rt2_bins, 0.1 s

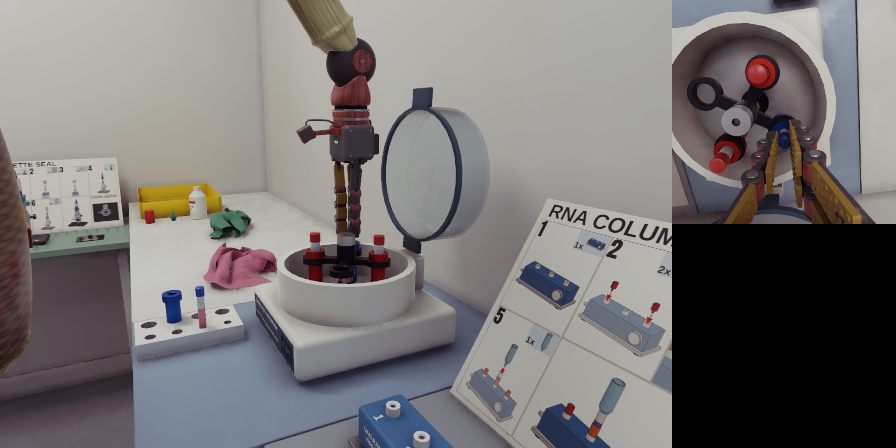R 672 -159 1004, 0 1 -100, 35 94 1, 13. Base. Camera 150 -755 1204, 61 75 -24, 77 -63 -1

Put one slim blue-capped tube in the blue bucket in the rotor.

0 128 128 128 128 128 128 209 128 128 128
